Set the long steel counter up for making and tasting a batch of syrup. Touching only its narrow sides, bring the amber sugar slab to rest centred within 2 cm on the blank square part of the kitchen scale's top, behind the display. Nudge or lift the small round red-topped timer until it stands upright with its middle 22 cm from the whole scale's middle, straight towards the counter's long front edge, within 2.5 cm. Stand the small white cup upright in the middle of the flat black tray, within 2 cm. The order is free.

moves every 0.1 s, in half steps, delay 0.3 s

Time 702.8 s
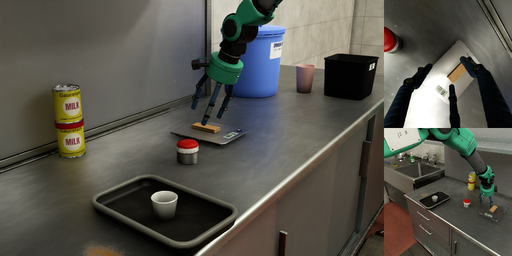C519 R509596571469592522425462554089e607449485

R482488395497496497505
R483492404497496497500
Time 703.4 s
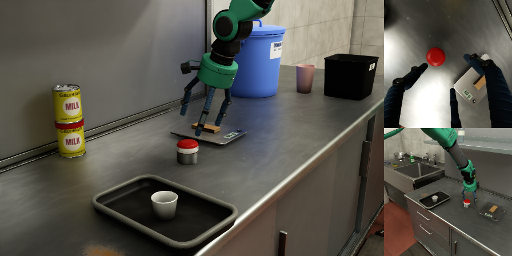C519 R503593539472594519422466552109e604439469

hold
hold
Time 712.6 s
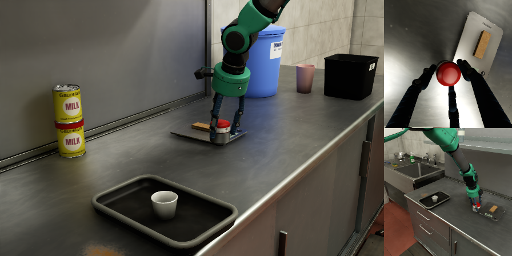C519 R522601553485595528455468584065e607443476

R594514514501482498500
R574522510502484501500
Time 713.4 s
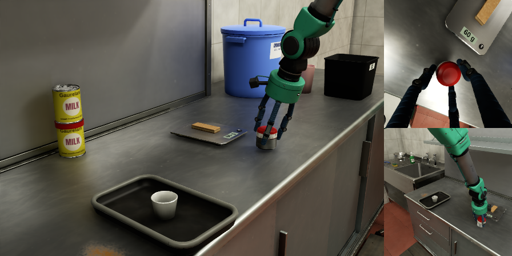C519 R555608559478595524437468570065e624437484

hold
R501500498
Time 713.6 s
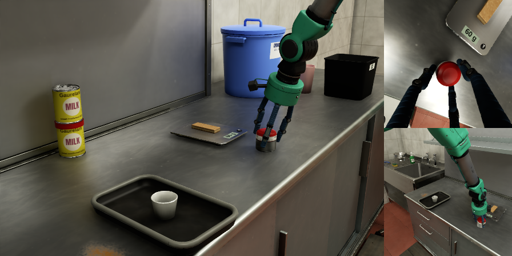C519 R555609559479595524436468570065e623438484

hold
hold
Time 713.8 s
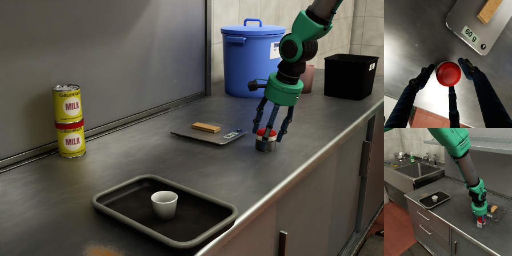C519 R555610559479595524436468570083e623438484

hold
R503484497500500500504
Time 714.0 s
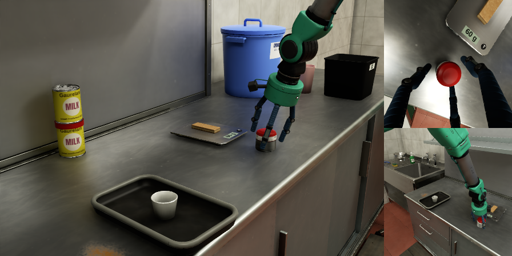C519 R555610559479595524436468570090e623438484

R508466492500500500510
R515442483
R524432475500500500510
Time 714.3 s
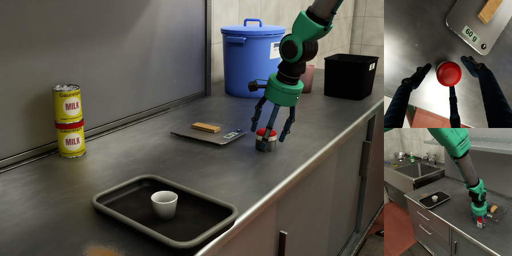C519 R555610558479595524436468570090e623438484

R537434458
R551444446498500499503
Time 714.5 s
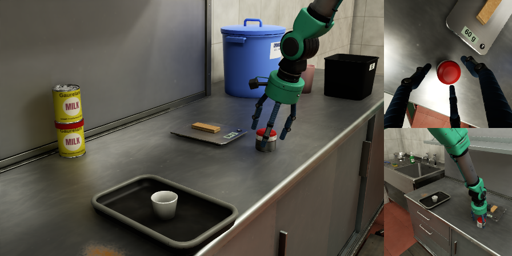C519 R556605557479595524437468570100e626433481

R554460442
R548472447
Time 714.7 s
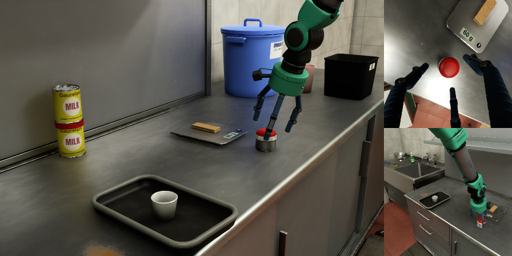C519 R559598554478595524437467570106e630426476

R537482458
R525486472
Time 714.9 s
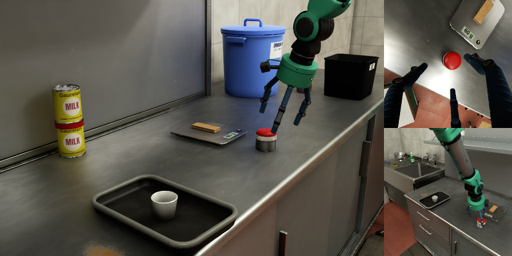C519 R563593550478595524437467570109e633423474

R512494487
R504498495
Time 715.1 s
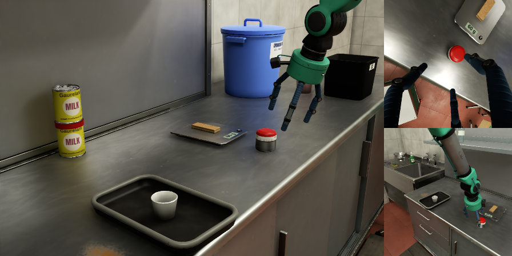C519 R568590544478595524437467570109e637419469

hold
hold
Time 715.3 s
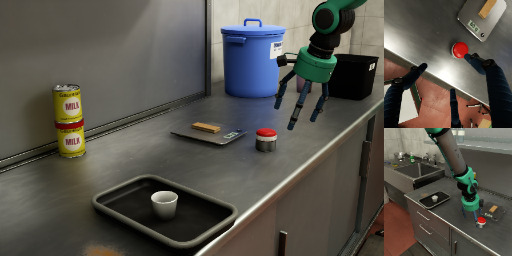C519 R571589541478595524437467570109e639416467

hold
hold
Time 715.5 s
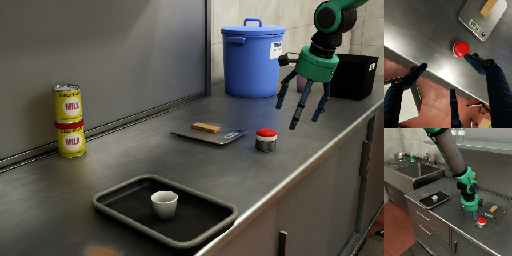C519 R571589540478595524437468570109e639416467

hold
hold
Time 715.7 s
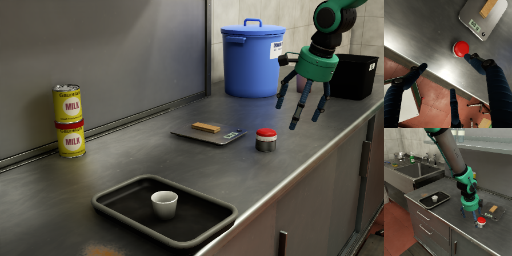C519 R571589540478595523437468570109e639416467

hold
hold
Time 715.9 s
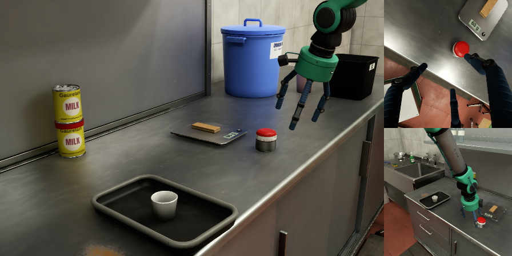C519 R571589540479595523436468570109e639416467

hold
hold
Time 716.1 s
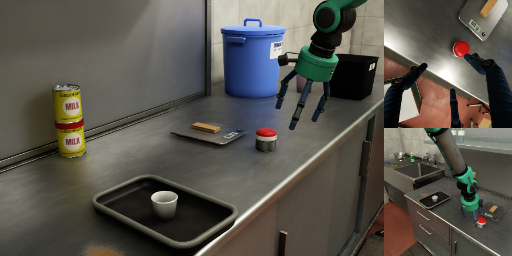C519 R571589540479595523436468570109e639416467

hold
hold
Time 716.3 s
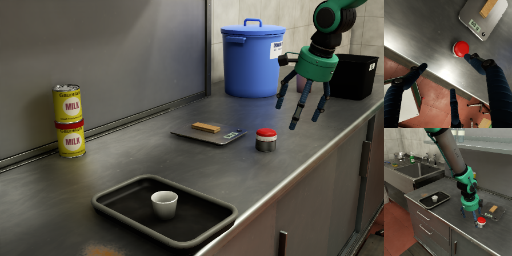C519 R571589540479595523436468570109e639416467

done
